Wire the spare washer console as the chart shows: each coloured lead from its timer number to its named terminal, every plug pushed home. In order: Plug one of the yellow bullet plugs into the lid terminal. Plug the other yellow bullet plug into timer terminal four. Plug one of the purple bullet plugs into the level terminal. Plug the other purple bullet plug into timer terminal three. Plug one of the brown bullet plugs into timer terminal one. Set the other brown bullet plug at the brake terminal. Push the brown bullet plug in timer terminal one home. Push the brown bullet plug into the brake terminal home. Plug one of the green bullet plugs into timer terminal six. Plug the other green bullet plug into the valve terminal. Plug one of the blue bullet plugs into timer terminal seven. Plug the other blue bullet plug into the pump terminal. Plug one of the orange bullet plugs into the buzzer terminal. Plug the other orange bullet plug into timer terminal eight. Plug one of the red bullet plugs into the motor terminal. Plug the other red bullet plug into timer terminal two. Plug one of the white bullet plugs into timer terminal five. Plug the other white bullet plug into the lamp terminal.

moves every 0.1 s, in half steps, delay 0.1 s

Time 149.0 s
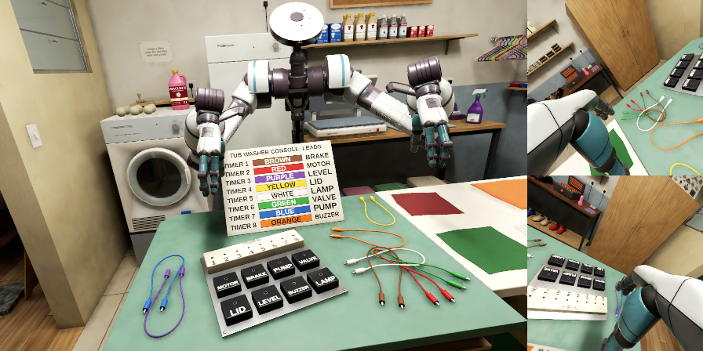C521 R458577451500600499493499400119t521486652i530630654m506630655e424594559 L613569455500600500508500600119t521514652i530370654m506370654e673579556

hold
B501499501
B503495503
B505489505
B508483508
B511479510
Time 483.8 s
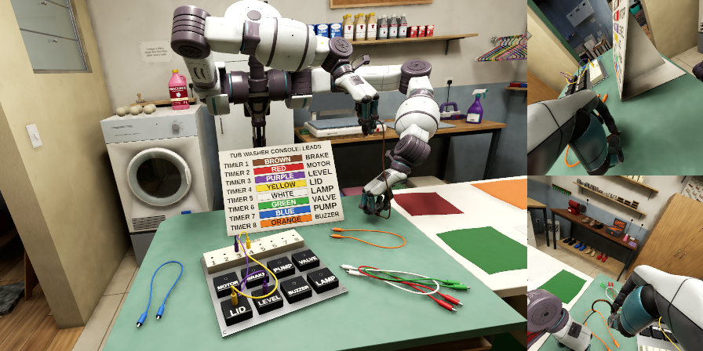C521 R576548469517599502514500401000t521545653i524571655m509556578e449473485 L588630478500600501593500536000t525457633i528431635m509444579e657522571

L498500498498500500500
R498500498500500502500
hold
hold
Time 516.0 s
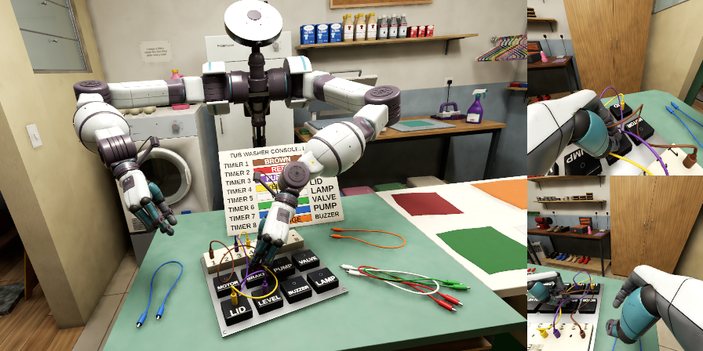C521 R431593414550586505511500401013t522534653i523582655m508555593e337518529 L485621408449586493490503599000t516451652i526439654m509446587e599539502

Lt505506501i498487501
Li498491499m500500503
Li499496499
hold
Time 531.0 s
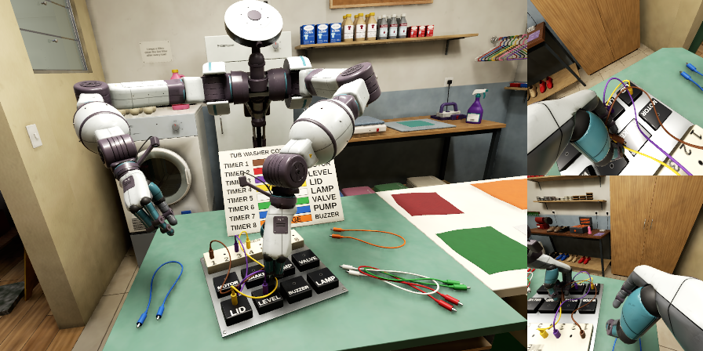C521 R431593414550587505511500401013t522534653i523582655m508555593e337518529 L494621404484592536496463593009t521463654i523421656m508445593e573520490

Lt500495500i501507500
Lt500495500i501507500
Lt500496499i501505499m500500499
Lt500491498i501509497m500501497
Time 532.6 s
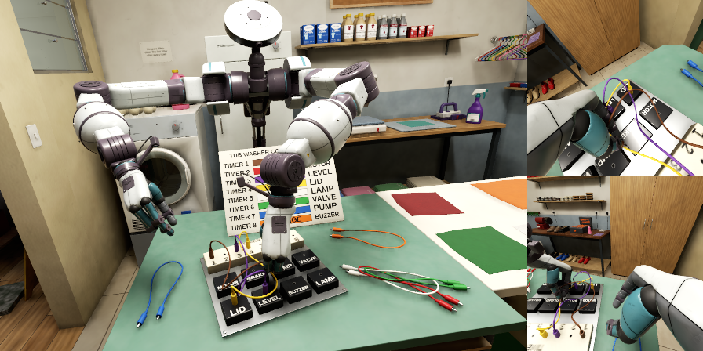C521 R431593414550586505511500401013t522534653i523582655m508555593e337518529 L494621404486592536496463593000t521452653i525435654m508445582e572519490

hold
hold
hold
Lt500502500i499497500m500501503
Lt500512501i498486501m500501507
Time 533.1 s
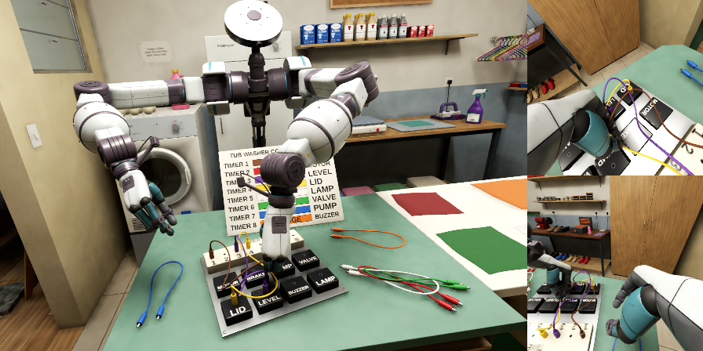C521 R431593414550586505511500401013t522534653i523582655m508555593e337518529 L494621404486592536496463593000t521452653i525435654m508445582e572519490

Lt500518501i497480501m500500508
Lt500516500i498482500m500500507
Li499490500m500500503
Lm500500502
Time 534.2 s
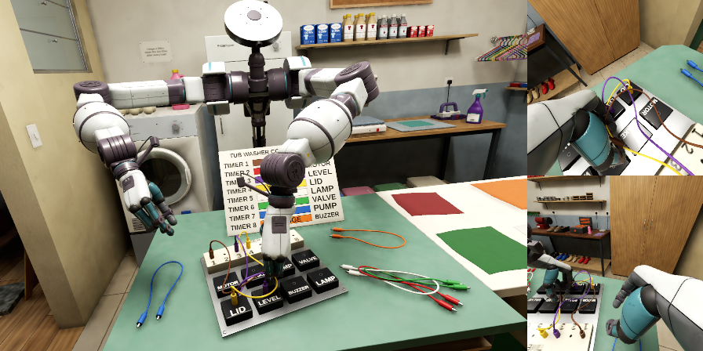C521 R431593414550586505511500401013t522534653i523582655m508555593e337518529 L494621404486592536496463593021t521471653i522413655m508445593e572519490

L502490496492498504500
L508480494486498505500
L512470493480496507500e535466512
L512462495477496509500e539458514
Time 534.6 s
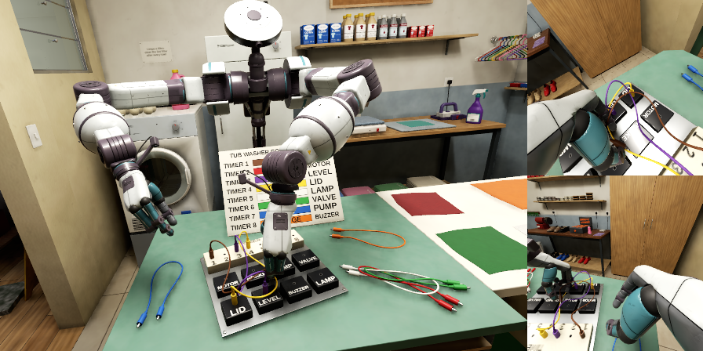C521 R431593414550586505511500401013t522534653i523582655m508555593e337518529 L495618402483594529495470595022t521471653i522412655m508445593e577515492

L514458497477496509500i500501500
L516460501484498507500
L520458499488498505500
L522458501492498504500
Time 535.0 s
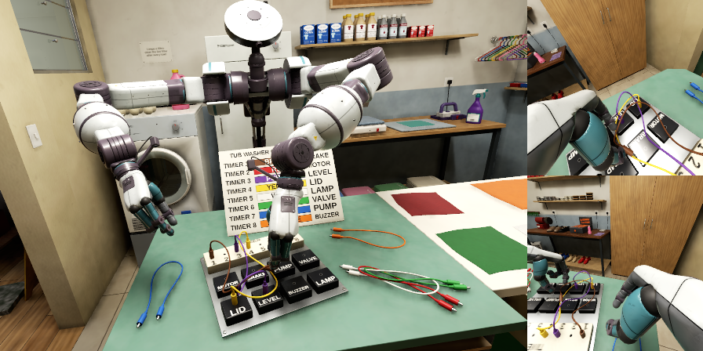C521 R431593414550586505511500401013t522534653i523582655m508555593e337518529 L498610401478596515494483598021t521471653i522413655m508445593e584509495

L524462503494500502500e527472515
L528464505496500502500e529472518
L528464507e529476518
L531470512498498500500
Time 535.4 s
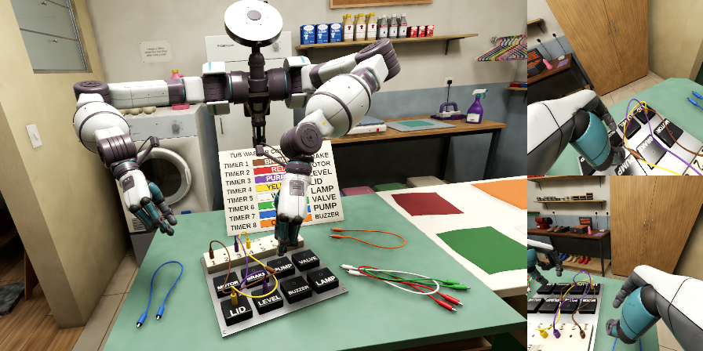C521 R431592414550586505511500401013t522534653i523582655m508555593e337518529 L503601402476597510494489599021t521471653i522413655m508445593e591503498

L533470512
L535474514
L535478516
L535478516e533484522
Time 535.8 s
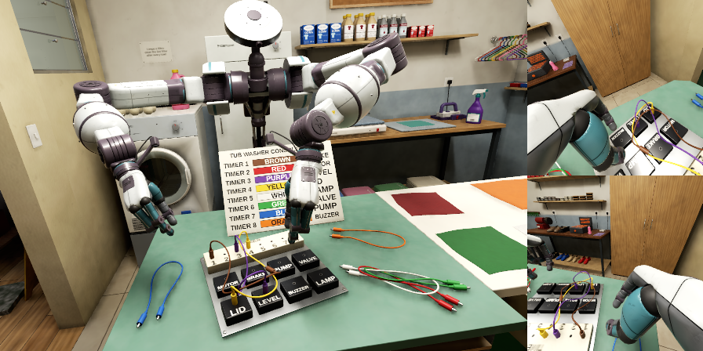C521 R431593414550586505511500401013t522534653i523582655m508555593e337518529 L510595404476597508493490599021t521471653i522413655m508445593e598499502

L531480514e527484519
L521488511e519490515
L512492507e512494509
L506498502e506498504
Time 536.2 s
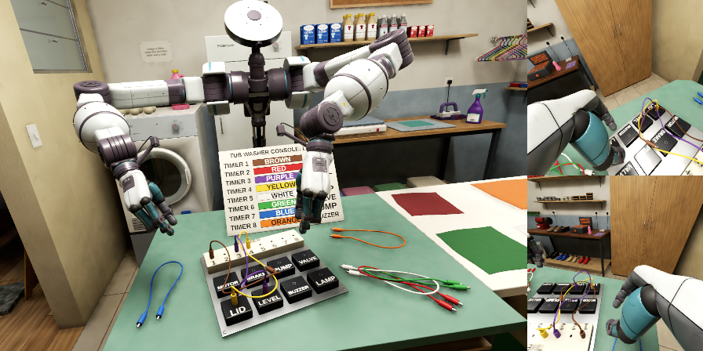C521 R431592414550586505511500401013t522534653i523582655m508555593e337517529 L517591408476597508493490599021t521471653i522413655m508445593e605496507

Le504502502
hold
hold
R500486500
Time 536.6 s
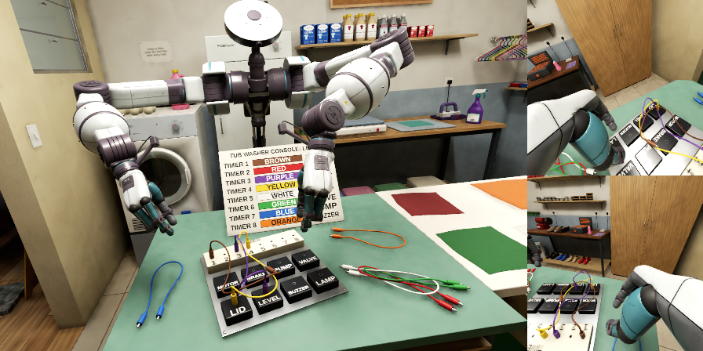C521 R431593414550586505511500401013t522534653i523582655m508555593e337518529 L517591408476597508493490599021t521471653i522413655m508445593e605496507

R504470502
R519456517500500498500
R536460530500500496500e496484508
R546510531500500496500e504494494
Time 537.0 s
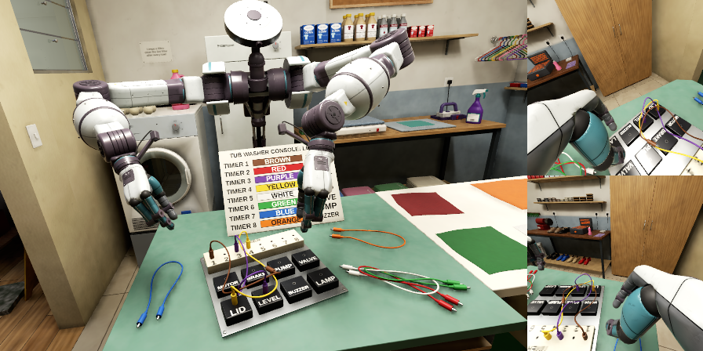C521 R433587415550586505511500401013t522534653i523582655m508555593e336516530 L517591408476597509493489599021t521471653i522413655m508445593e605496507

R549572523e513514479
R545608512500502498500e520530469
R536614508e522536467
R528600505500500498500e522536469
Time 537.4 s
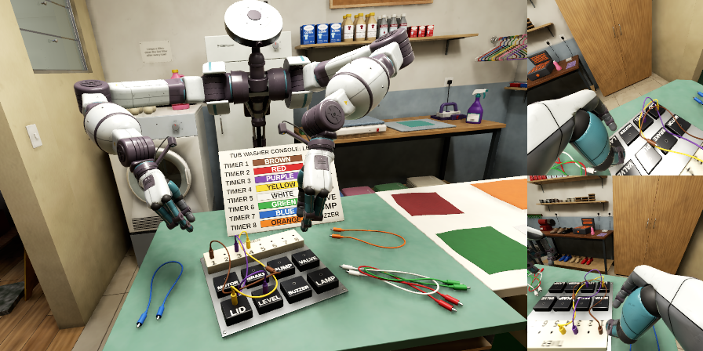C521 R443598421552585505510500401013t522534653i523582655m508555593e339518526 L517591408476597508493489599021t521471653i522413655m508445593e605496507

R522584505e519536475
R516560503e515530483
R510540501e511522489
R506526500e506514492 L500502500500500502500
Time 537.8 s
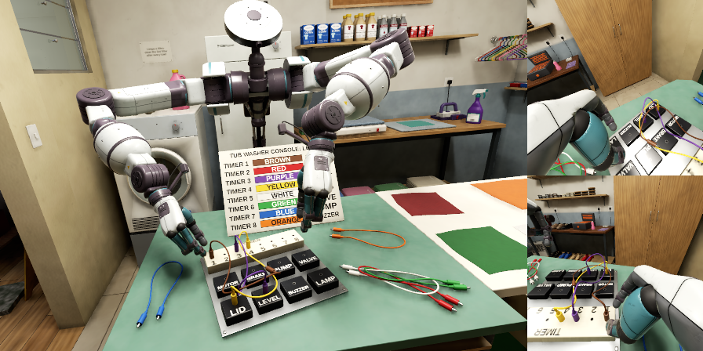C521 R448617421553585506510500401013t522534653i523582655m508555593e343526520 L517591408476597508493490599021t521471653i522413655m508445593e605496507

R502514500
hold
R500500500
hold
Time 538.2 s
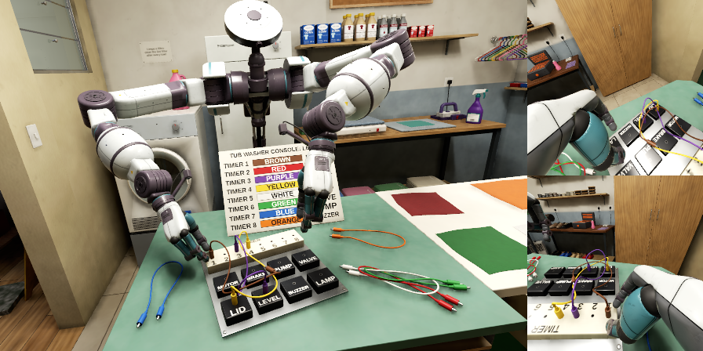C521 R449620421553585505510500401013t522534653i523582655m508555593e344527520 L517591407475596508493490599021t521471653i522413655m508445593e605496507

hold
hold
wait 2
R500498502
hold
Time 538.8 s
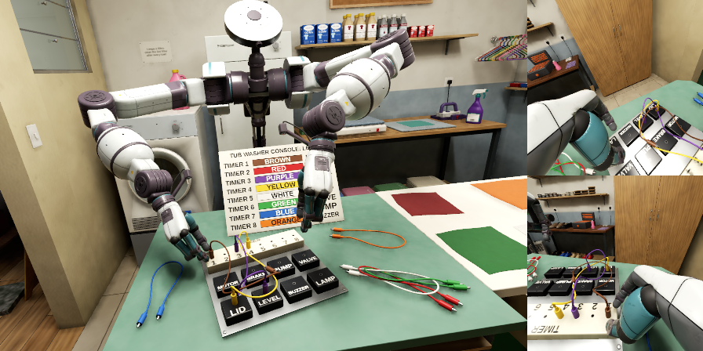C521 R449620421553585505510500401013t522534653i523582655m508555593e344527520 L517591407475596508493490599021t521471653i522413655m508445593e605497507

hold
hold
R508502498
R514502499
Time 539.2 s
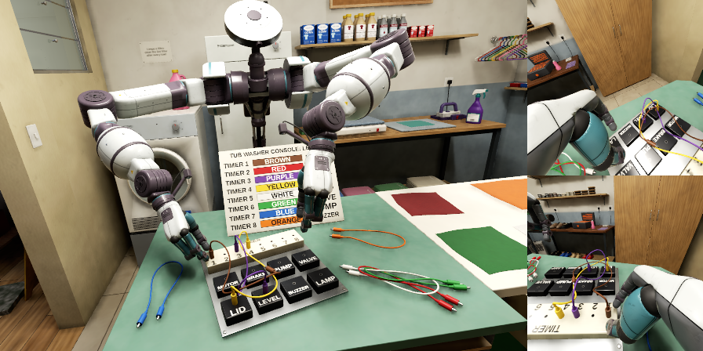C521 R449620422553585505510500401013t522534653i523582655m508555593e343527520 L517591408475596508493490599021t521471653i522413655m508445593e605496507

R518502499498500500500
R518502499
R512502501
hold
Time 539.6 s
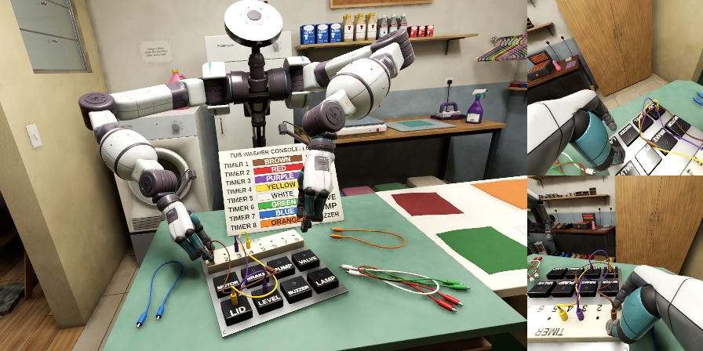C521 R453620421553585505510499401013t522534653i523582655m508555593e345529518 L517591408475596508493490599021t521471653i522413655m508445593e605496507

hold
Ri500497500
Rt500503501i501494500
Ri501494500
Rt500504500i501494500
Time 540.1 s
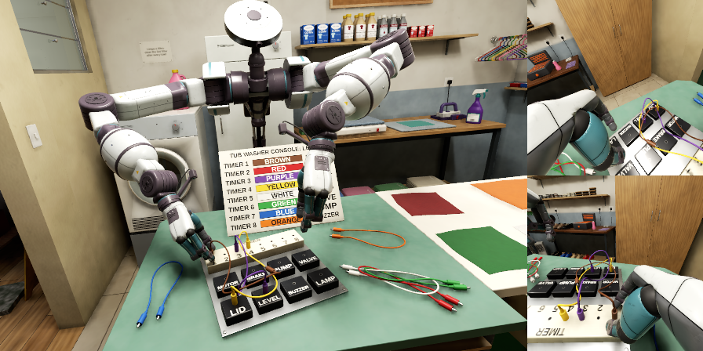C521 R453620422553585505510499401012t522535653i523580655m508555593e345530518 L517591408475596508493490599021t521471653i522413655m508445593e605496507

Rt500505500i501494500
Rt499505500i500494500
Rt499505500i500494500
Rt500505500i500499500
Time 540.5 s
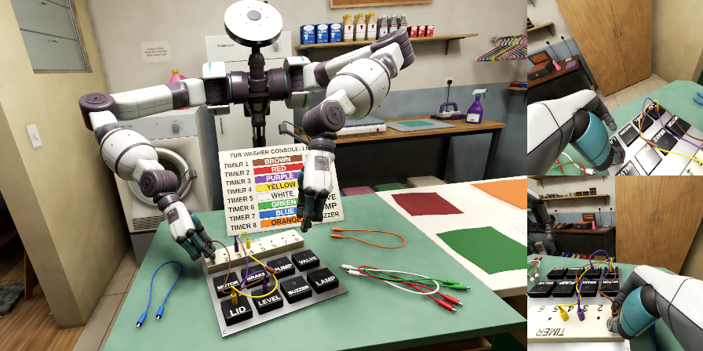C521 R453620421553585504510499401003t522540654i524573656m508555593e345530518 L517591408475596508493490599021t521471653i522413655m508445593e605496507

Rt500501499i501496499
Rt501508497i502489496m500500498
Rt501515495i503481494m500499496
Rt502521493i504477491
Rm500500496
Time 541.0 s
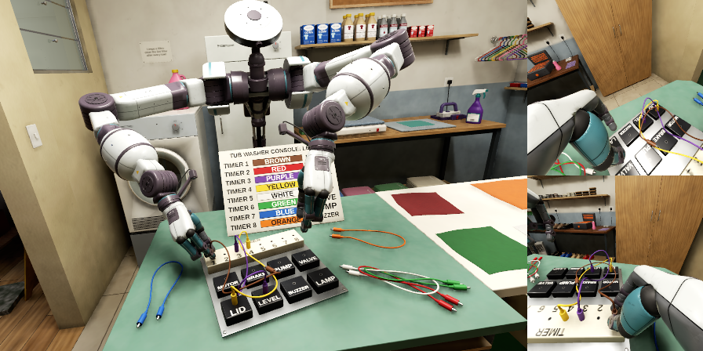C521 R453620421553585505510499401000t521543653i524570655m508555591e345530518 L517591407475596508493490599021t521471653i522413655m508445593e605497507

Rm500500496
Rm500500496
Rm500500496
hold
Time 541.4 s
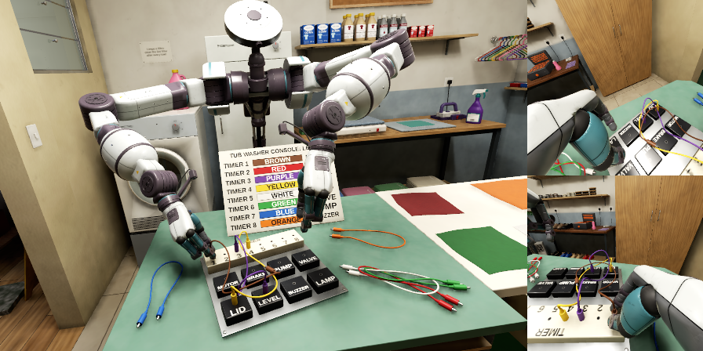C521 R453620421553585504510499401000t521543653i526570655m508554586e345530518 L517591407475596508493490599021t521471653i522413655m508445593e605496507

Rt503520493m500500496
hold
Rm500500497
Rm500501498
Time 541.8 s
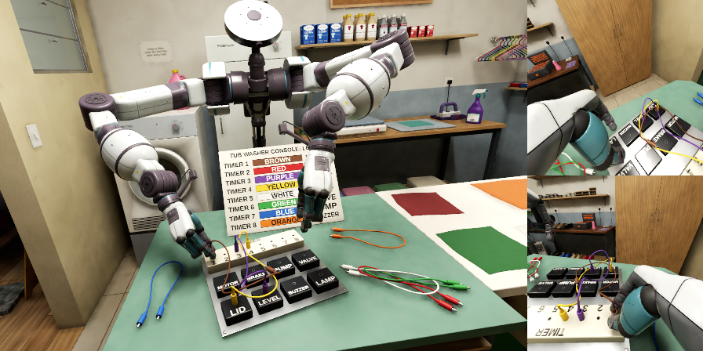C521 R453620421553585504510499401000t522543653i526570655m508554581e345530518 L517591407475596508493490599021t521471653i522413655m508445593e605496507

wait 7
R500498502
hold
hold
R500496502
R500494502
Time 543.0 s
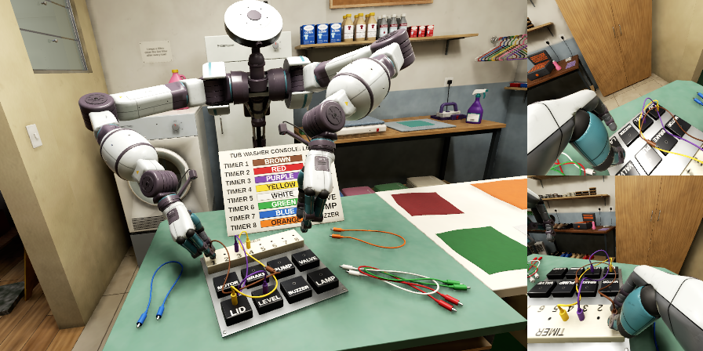C521 R453620421553585504510499401000t522544653i526570655m508555579e345530518 L517591407475596508493490599021t521471653i522413655m508445593e605496507

R500490502
R500488502
R500486500t505520493m500501499
R500484500
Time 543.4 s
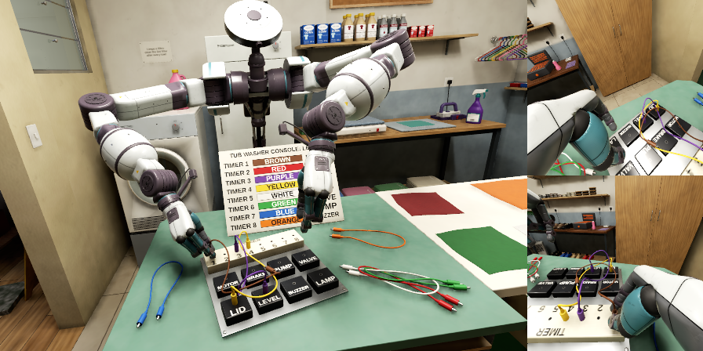C521 R453620422553585505510499400000t520544653i526570655m508555579e344529519 L517591407475596508493490599021t521471653i522413655m508445593e605496507

R500484502
R498488502500500502500
R498494502
R500488500
